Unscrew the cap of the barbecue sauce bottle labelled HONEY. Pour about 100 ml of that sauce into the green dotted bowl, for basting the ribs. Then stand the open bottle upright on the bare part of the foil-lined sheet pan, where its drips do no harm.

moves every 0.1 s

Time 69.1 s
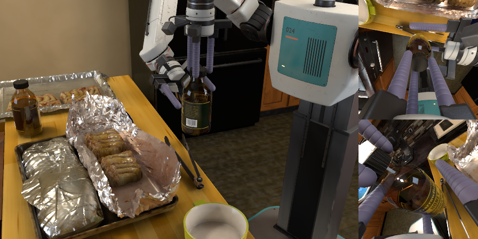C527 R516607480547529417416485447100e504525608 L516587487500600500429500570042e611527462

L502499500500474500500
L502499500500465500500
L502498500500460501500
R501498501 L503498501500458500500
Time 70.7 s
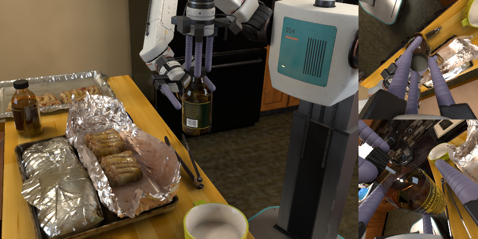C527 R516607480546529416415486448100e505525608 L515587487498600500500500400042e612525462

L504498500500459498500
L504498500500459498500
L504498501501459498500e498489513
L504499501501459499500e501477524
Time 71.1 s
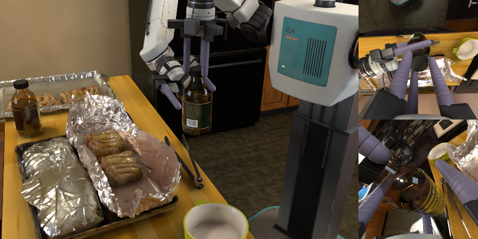C527 R516607480546530416416486448100e505525608 L515587486499600500558500419042e613523465

L504498501501459499500e501474530
L504497501501458499500e498482525
L503497501501458499500e496491515
L503498500501459499500
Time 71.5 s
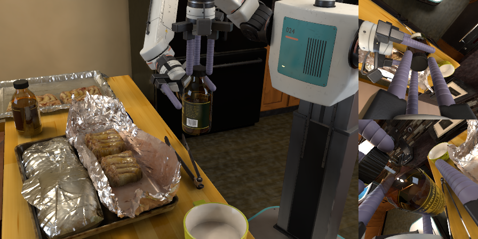C527 R517607480546530417416485448100e505524607 L516586487499600499595501469042e614514475

L503498500501459499500
L503498500501458500500
L503498501501457500500
L504498502501457500500
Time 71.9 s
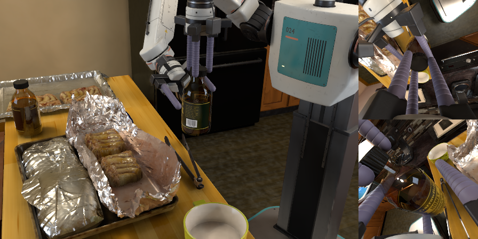C527 R516607480546530416416485448100e505525608 L516587486500600499595501532042e614511478

L503498502501457500500e498496510
L503498501501457500500
L502498501501458500500
L502498500501460501500
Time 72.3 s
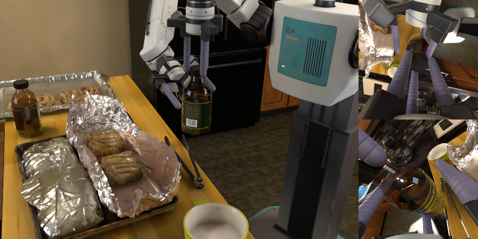C527 R516607480546529416416485449100e505525608 L516586487500600500556500583042e614509483

L503498500500466500500
L503497500500476500500
L503496501500488500500
L503495500e497499504
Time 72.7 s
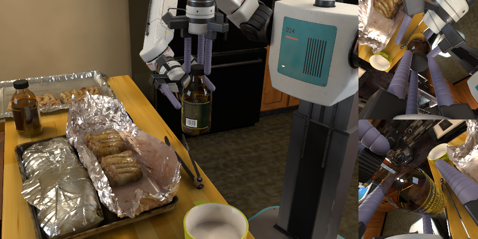C527 R516607480546529416416485449100e504525608 L516586487500600500522500598042e614507485

Le497500503
hold
hold
hold
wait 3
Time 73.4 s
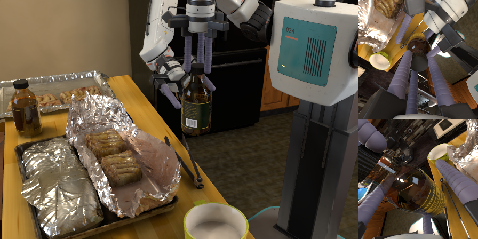C527 R516607480546529416416485449100e505525608 L516585487500600500522500598042e614507486

hold
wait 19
L502493501
L503487501
L506481501500501500500
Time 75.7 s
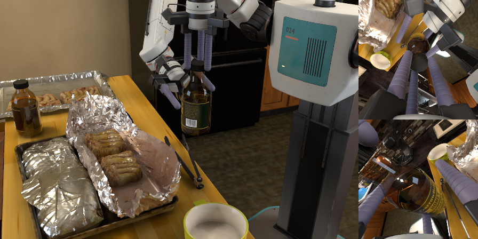C527 R516607480546529416415485449100e504525608 L516582487500600500522500598042e615506487

R503498500 L512477500500503500500
R505499496501501498500 L527482500500508500500
R508500490501501496500 L543491500500513500500
R514502481502502493500 L552497500500516500500
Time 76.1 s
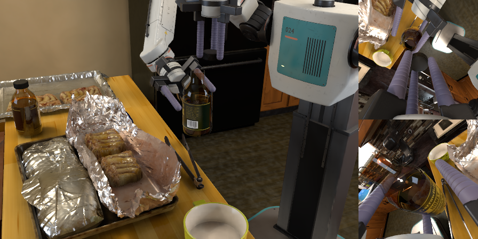C527 R517607478546528416415488449100e504526606 L526576487500600499533501594042e626502485

R518505473504504489500e497509474 L554498500501516500500
R521507466505506486500 L553498500500516499500
R523507461506506485500 L551498501500516499500
R523508460506506484500 L544498502500514499500e536506480
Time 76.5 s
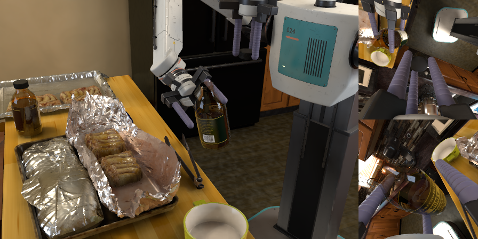C527 R526611463546526415411509455100e502531594 L549575487499600500555501583042e647500479

R523508460506506483500 L537498501500512499500e528513473
R523508460506506483500 L526499501500508499500e517513478
R524508460506506483500 L516499501500505499500e508509486
R524508461506507483500 L508499501
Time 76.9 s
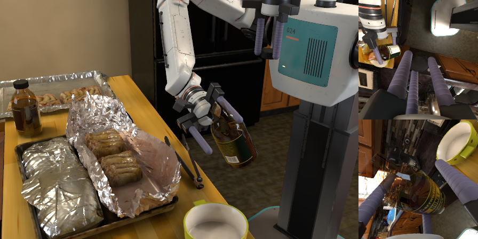C527 R536615445544522413413535465100e502540579 L561575487499600500566501575042e658505470

R523507462505507483500e506523464
R521506464505506484500e508522466
R519506466506505483500e508523469
R515506469505504483500 L501499502
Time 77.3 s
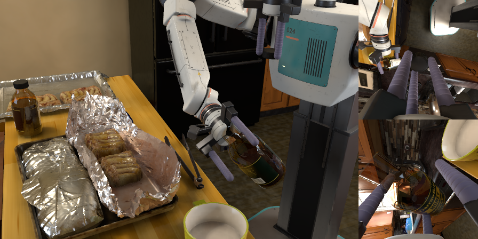C527 R545619428542519411422559477100e505550564 L561575487500600500566500575042e658505470

R511505473504503483500
R507505478504502482500
R503503481504502481500
R500503484504501481500
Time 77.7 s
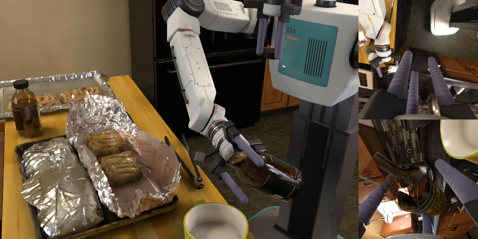C527 R549622417543514411440579484100e507560556 L561575487500600500566500575042e658505470

R497502487504501482500
R497502490503500484500
R497501492502500486500
R499500495501500490500
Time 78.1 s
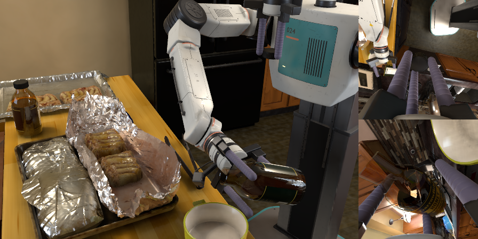C527 R547624411546508411461591488100e509568552 L561575487500600500566500575042e658505470

R499499498501501494500
R499498500
hold
hold
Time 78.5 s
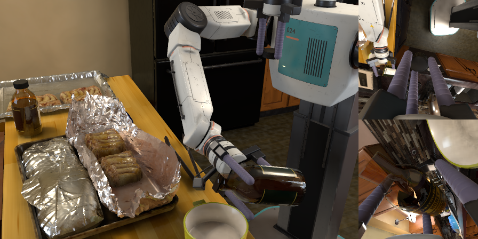C527 R547624410545507411466593489100e509570551 L561575487500600500566500575042e658505470

hold
hold
R500497503 L500499503
R500496504 L499499503
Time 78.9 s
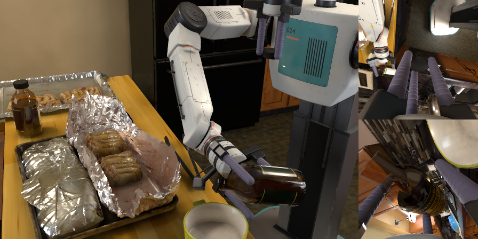C527 R547624410545507411465593489100e509569551 L561575487500600500566500575042e658505470

L499499503
hold
hold
hold
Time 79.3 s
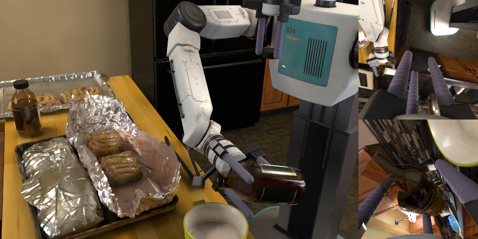C527 R547624410545507411465593489100e509569552 L561575488500600500566500575042e658504470

hold
hold
hold
hold
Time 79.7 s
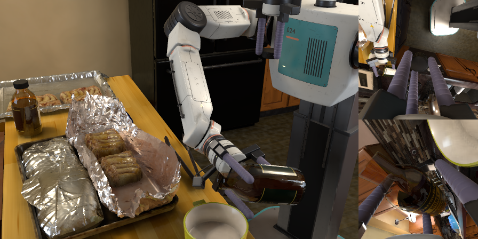C527 R547624410545507411465593489100e509569552 L561575488500600500566500575042e658504470

hold
hold
hold
hold
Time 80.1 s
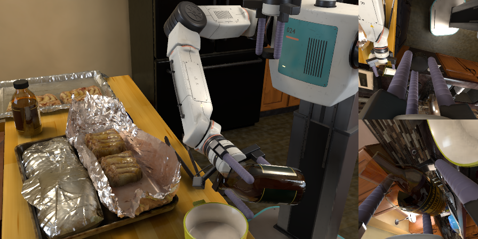C527 R547624410545507411465593489100e509569552 L561575488500600500566500575042e658504470

hold
hold
hold
hold
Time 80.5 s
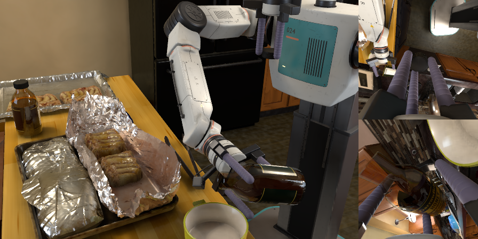C527 R547624410545507411465593489100e509569552 L561575488500600500566500575042e658504470

hold
hold
hold
hold
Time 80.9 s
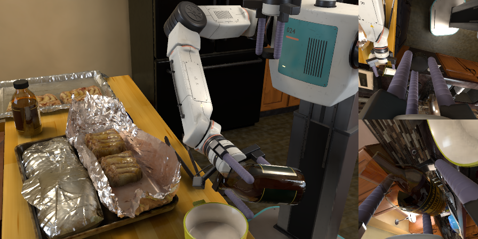C527 R547624410545507411465593489100e509569552 L561575488500600500566500575042e658504470

hold
hold
hold
hold
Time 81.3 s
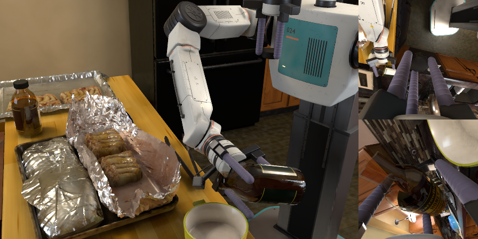C527 R547624410545507411465593489100e509569552 L561575488500600500566500575042e658504470

hold
hold
hold
hold
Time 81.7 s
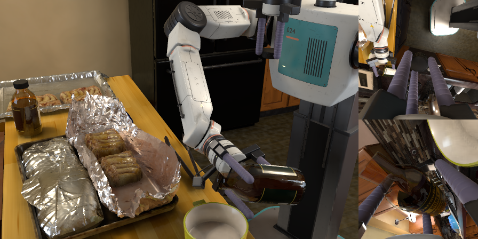C527 R547624410545507411465593489100e509569552 L561575488500600500566500575042e658504470

hold
hold
hold
hold
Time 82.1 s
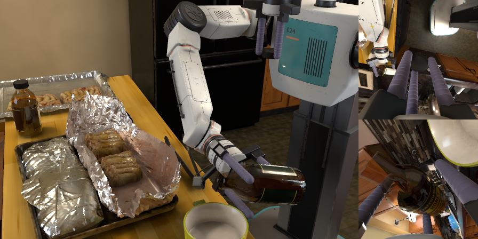C527 R547624410545507411465593489100e509569552 L561575488500600500566500575042e658504470

R500498502500500499500
R500498502500500497500
R500497501500500496500
R499497500501500493500
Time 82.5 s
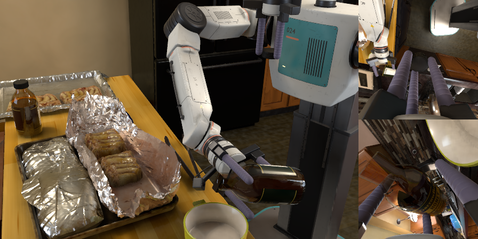C527 R547624410546506411468594490100e509570552 L561575488500600500566500575042e658504470

R498496500502500490500
R498496500502500487500
R498495499502500485500
R498496500502500487500
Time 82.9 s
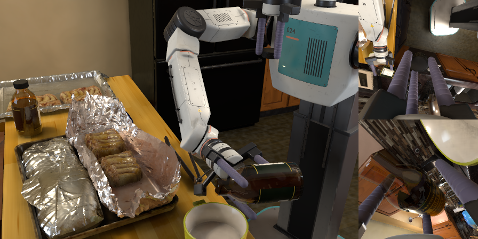C527 R546623409546500411486599493100e509574551 L561575488500600500566500575042e658504470

R498495501502500489500
R498495501502500489500e502505497
R499494501501500489500
R499494501501500490500
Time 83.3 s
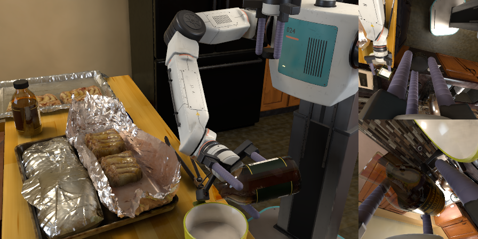C527 R545622409546495411503600496100e509576551 L561575488500600500566500575042e658504470

R498494502501500491500
R499495502501500493500
R500497502501500495500
hold
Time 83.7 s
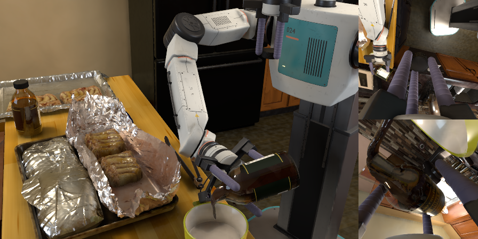C527 R544621409545492411514599498100e508578551 L561575488500600500566500575042e658504470

hold
hold
hold
hold
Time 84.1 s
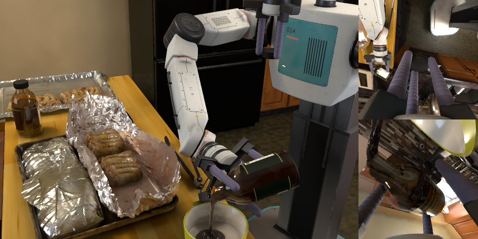C527 R544621409545492411514599498100e508578551 L561575488500600500566500575042e658504470

hold
hold
hold
hold
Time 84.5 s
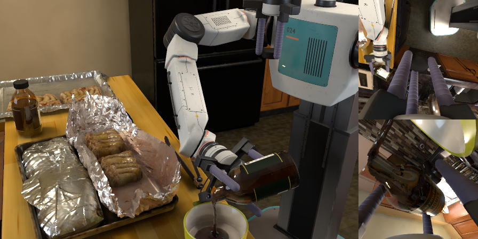C527 R544621409545492411514599498100e508578551 L561575488500600500566500575042e658504470

hold
R500497502500500499500
R500496502500500498500
R500496502500500498500
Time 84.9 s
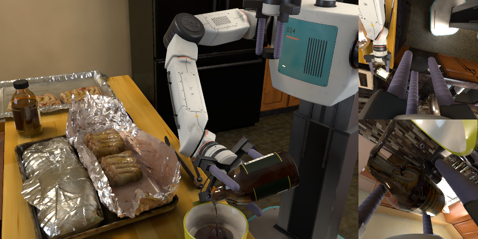C527 R544621409545492411515599498100e508578551 L561575488500600500566500575042e658504470

hold
R500497501500500499500
hold
hold
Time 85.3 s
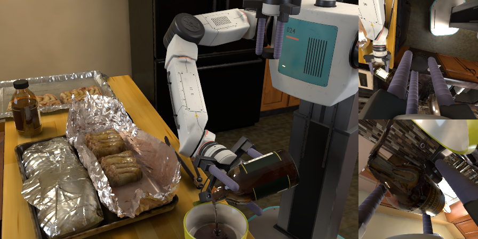C527 R544620408545491411517599499100e508578551 L561575488500600500566500575042e658504470

hold
hold
hold
hold
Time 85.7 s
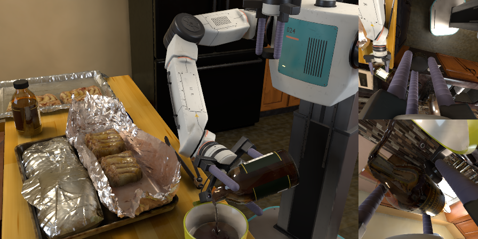C527 R544620408545491411516599499100e508578551 L561575488500600500566500575042e658504470

hold
hold
hold
hold
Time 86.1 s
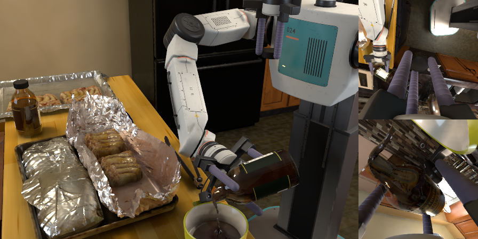C527 R544620408545491411516599499100e508578551 L561575488500600500566500575042e658504470

hold
hold
R501497502500500499500
hold
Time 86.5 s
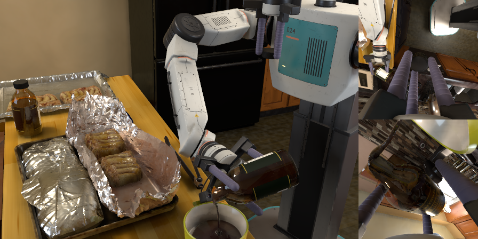C527 R544620408545491411517599499100e508578551 L561575488500600500566500575042e658504470

R500497502500500498500
R500496502
R500497502500500499500 L500499502
hold
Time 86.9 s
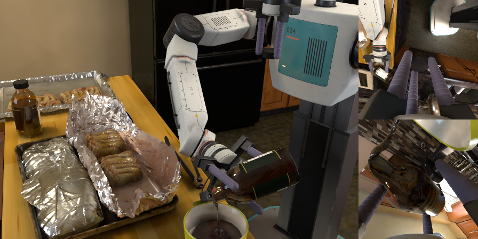C527 R544620408545491411519598499100e508578552 L561575488500600500566500575042e658504470

hold
hold
hold
hold
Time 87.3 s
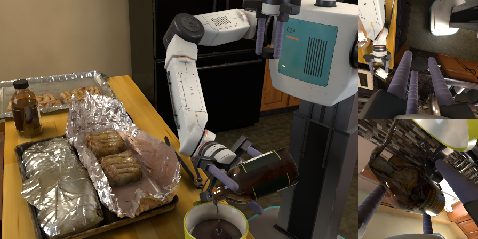C527 R544620409545491411519598499100e508578552 L561575488500600500566500575042e658504470

hold
hold
hold
R501498502500500502500
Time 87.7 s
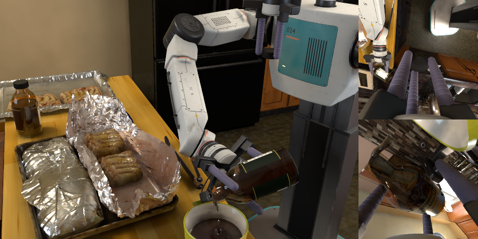C527 R544620409545491411519598499100e508578552 L561575488500600500566500575042e658504470

R501500502499500504500
R502502502498500508500
R503504502498500511500
R503504502497500514500
